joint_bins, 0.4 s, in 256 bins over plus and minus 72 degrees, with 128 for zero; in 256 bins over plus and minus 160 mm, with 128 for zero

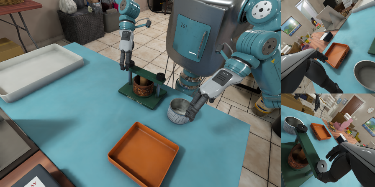R joints 114 32 -113 114 63 -43 52, 493 -39 148, -1 0 -100, 71 70 -1, 52, tips 16 12 125, 21 78 126, 4 78 125. L joints 23 42 4 136 41 -103 28, 446 319 166, 0 0 -100, -100 0 0, 96, tips 15 12 123, 21 -106 124, 4 -106 125. Torso joints 229. Base. Camera 806 447 517, -46 -56 -69, -80 59 6

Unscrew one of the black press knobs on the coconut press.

127 119 128 116 134 132 122 122 128 131 128 128 128 128 128 128 128 127 128 128 128 128 129 128 255 128 128 128 128 128 128 128 128 128 129 128 128 128
